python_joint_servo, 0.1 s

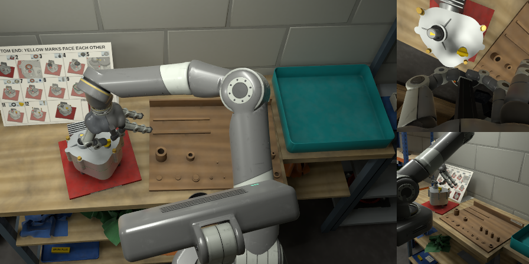R joints 14 54 69 95 -77 83 115, 551 302 223, 0 1 -100, 33 -94 -1, 12, tips 0 -19 158, 30 123 158, 0 16 160, -30 123 158. Torso joints 866. Base. Camera -229 240 1441, 52 -15 -84, -21 -98 4
arm.servo_j([0.238, 0.942, 1.213, 1.660, -1.351, 1.447, 2.006])
arm.gripper.move(0.012)
arm.move_thumb(0.000, -0.019, 0.158)
arm.move_index(0.030, 0.123, 0.158)
arm.move_middle(0.000, 0.016, 0.160)
arm.move_ring(-0.030, 0.123, 0.158)
torso.move(0.866)
base.move(0.000, 0.000, 0.000)

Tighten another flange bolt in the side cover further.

arm.servo_j([0.214, 0.957, 1.223, 1.638, -1.376, 1.479, 1.689])
arm.move_index(0.030, 0.125, 0.157)
arm.move_ring(-0.030, 0.125, 0.156)
